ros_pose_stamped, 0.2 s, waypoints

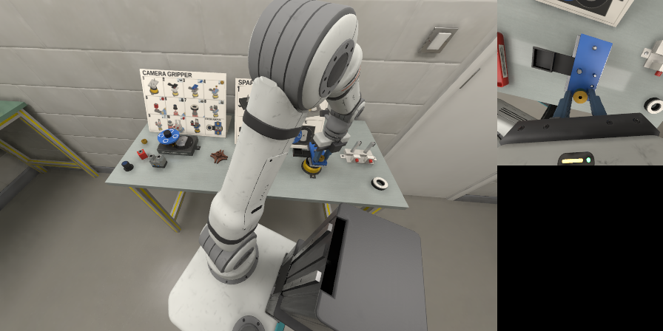R -84 -438 119, 1 -1 -100, -73 -69 0, 32. Base. Head -62 52. Camera -42 83 632, 29 -54 -79, -88 -47 0
pose: {position: {x: -0.0845, y: -0.4384, z: 0.1186}, orientation: {x: 0.918, y: -0.397, z: 0.005, w: 0.002}}
gripper: {position: 0.0319}
base: {forward: 0.0000, left: 0.0000, turn_left: 0.000}
head: {pan: -1.084, tilt: 0.906}

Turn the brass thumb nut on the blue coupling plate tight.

pose: {position: {x: -0.0846, y: -0.4385, z: 0.1190}, orientation: {x: 0.986, y: -0.167, z: 0.002, w: 0.004}}
base: {forward: 0.0001, left: 0.0000, turn_left: 0.000}
